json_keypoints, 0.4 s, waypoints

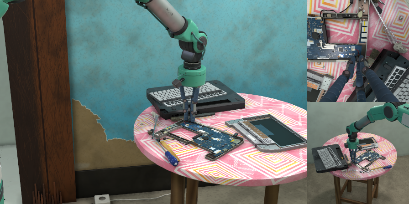R 810 482 27, 0 0 -100, -99 17 0, 16. Camera 347 -1217 821, 17 91 -39, 98 -18 1
{"arm": {"points": [809.9, 481.8, 147.3, 827.8, 478.6, 27.4, 792.6, 484.5, 27.3]}}

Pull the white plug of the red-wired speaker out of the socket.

{"arm": {"points": [808.6, 488.7, 148.9, 823.8, 484.9, 28.9, 793.8, 491.6, 28.9]}}
